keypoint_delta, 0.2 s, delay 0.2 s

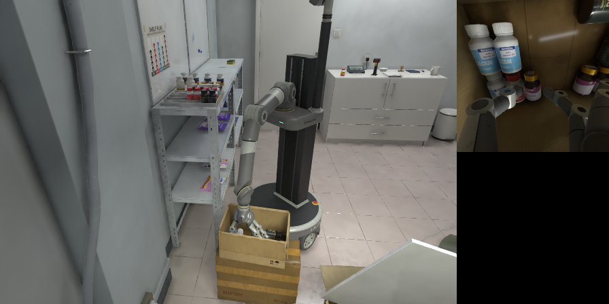R 58 1110 1136, 0 98 -19, 93 -7 -35, 41, tips 0 -33 176, 30 123 159, 0 31 178, -30 124 157. Base. Camera 1577, -1 46 89, 100 3 0

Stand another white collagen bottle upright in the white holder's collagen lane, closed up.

R503540500497500501505499498t500500500i500503498m500500500r500500500 B500500500
